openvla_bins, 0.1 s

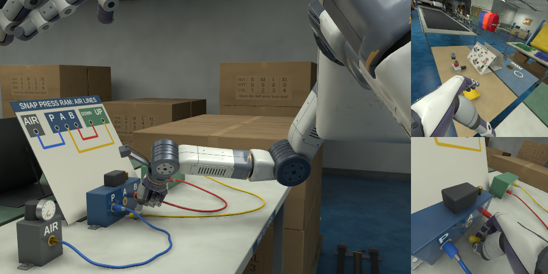R -188 211 1152, -38 92 11, -1 -13 99, 3, tips 16 34 124, 16 60 125, 7 44 65, -10 41 58, -22 41 52. L -134 -112 372, -55 60 58, 59 -21 78, 96, tips 15 12 123, 21 -106 124, 4 -106 125, -13 -107 122, -28 -104 102. Base. Camera 387, 0 -99 -14

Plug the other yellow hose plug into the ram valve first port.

133 123 126 128 129 128 0 128 127 128 128 128 128 128 128 128 128 128 128 128 128 128 128 128 128 128 128 128 255 128 128 128 128 128 128 128 128 128 128 128 128 128 128 128 128 128 128
